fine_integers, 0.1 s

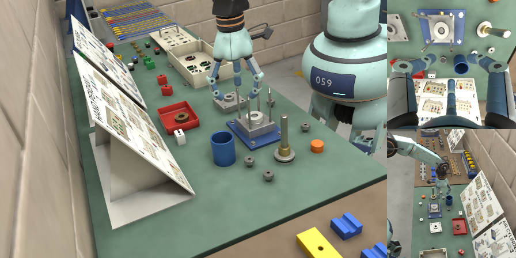R 501 -35 162, -1 0 -100, 80 59 -1, 68, tips 0 -42 147, 36 21 146, -37 21 146. Base. Camera 1046 455 546, -52 -65 -55, -71 69 -15
50068,-3487,16249,-14138,-27986,69,6829,0,-4206,14654,3648,2104,14639,-3675,2086,14649,0,0,0

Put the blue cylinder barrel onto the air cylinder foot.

54795,-3049,14065,-14153,-28021,31,6898,0,-4233,14658,3689,2118,14644,-3718,2098,14654,3,-13,-3
